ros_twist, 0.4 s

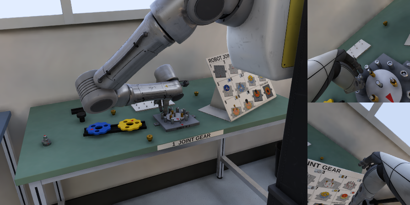R 559 -359 353, 0 0 -100, 100 0 0, 104, tips 9 -10 133, 25 112 135, 7 113 135, -11 113 131. L 545 157 43, 6 -2 -100, -99 13 -6, 20, tips 16 -32 134, 26 -69 135, 7 -69 135, -11 -45 63. Base. Camera -458 552 514, 88 -30 -37, -35 -94 -5

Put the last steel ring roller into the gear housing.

right_twist: {linear: {x: 0.000, y: 0.000, z: 0.000}, angular: {x: 0.00, y: 0.00, z: 0.00}}
right_gripper: {position: 0.104}
right_thumb: {thumb_x: 0.000, thumb_y: 0.000, thumb_z: 0.000}
right_index: {index_x: 0.000, index_y: 0.000, index_z: 0.000}
right_middle: {middle_x: 0.000, middle_y: 0.000, middle_z: 0.000}
right_ring: {ring_x: 0.000, ring_y: 0.000, ring_z: 0.000}
left_twist: {linear: {x: 0.131, y: 0.047, z: 0.086}, angular: {x: 0.03, y: 0.11, z: -0.15}}
left_gripper: {position: 0.024}
left_thumb: {thumb_x: -0.001, thumb_y: -0.002, thumb_z: 0.000}
left_index: {index_x: 0.000, index_y: 0.006, index_z: 0.002}
left_middle: {middle_x: 0.000, middle_y: 0.005, middle_z: 0.000}
left_ring: {ring_x: 0.000, ring_y: 0.001, ring_z: 0.010}
cmd_vel: {linear: {x: 0.000, y: 0.000}, angular: {z: 0.000}}
